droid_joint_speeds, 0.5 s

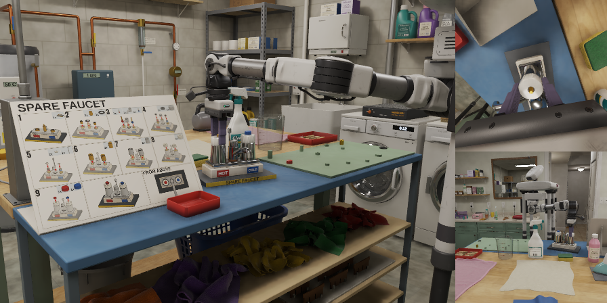R joints -80 99 89 70 82 94 108, 685 440 988, 0 0 -100, 99 -14 0, 43. Torso joints 650. Base. Camera -339 1082 1208, 82 -54 -21, -55 -84 1

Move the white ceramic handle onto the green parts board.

[0.03, 0.12, -0.08, -0.07, -0.08, 0.12, 0.02, 0.64, 0.000, 0.000, 0.000, 0.000]
